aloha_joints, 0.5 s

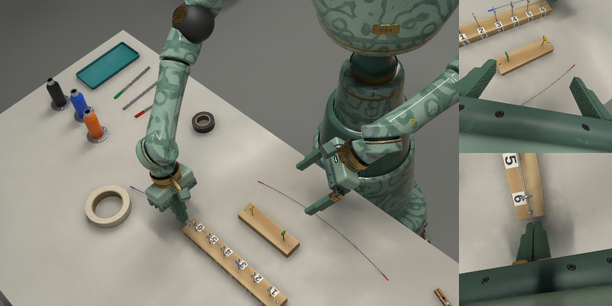R joints 37 38 -45 37 88 -60 -54, 476 -463 40, 21 12 -97, 79 -61 9, 0. L joints 42 -4 -68 53 79 -44 -33, 448 -168 135, 14 -71 -69, -98 -18 -1, 110. Torso joints 510. Camera 1179 -150 1243, -59 -14 -80, -10 99 -10
[0.739, -0.071, -1.195, 0.929, 1.377, -0.760, -0.568, 1.00, 0.641, 0.667, -0.779, 0.648, 1.544, -1.051, -0.938, 0.00, 0.510]

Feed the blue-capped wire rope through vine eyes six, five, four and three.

[0.739, -0.071, -1.195, 0.928, 1.377, -0.760, -0.568, 1.00, 0.682, 0.647, -0.836, 0.694, 1.457, -1.098, -0.775, 0.00, 0.510]
